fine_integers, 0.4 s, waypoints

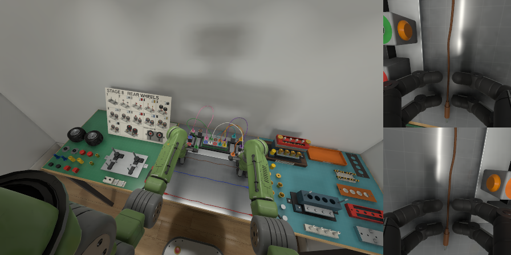R 544 -171 850, 13 1 -99, 99 8 13, 11, tips 18 -13 130, 18 14 130, -18 14 130, -18 -14 130. L 553 167 852, 18 0 -98, -98 2 -18, 12, tips 18 14 130, 18 -14 131, -18 -15 131, -18 14 130. Base. Camera 109 16 1631, 65 14 -75, 21 -98 0
54389,-17143,85034,20689,22396,1517,1092,1820,-1284,12981,1842,1408,13031,-1842,1443,13042,-1842,-1351,12965,55335,16733,85168,-21052,21533,-1920,1153,1819,1365,13030,1842,-1388,13096,-1842,-1457,13065,-1842,1372,13031,0,0,0

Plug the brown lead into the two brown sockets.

54352,-17121,84804,20706,22392,1495,294,1821,-884,13086,1842,908,13030,-1842,944,13042,-1842,-941,13074,55312,16781,84997,-21057,21543,-1895,247,1819,852,13121,1842,-888,13096,-1842,-957,13065,-1842,854,13123,-19,-6,0
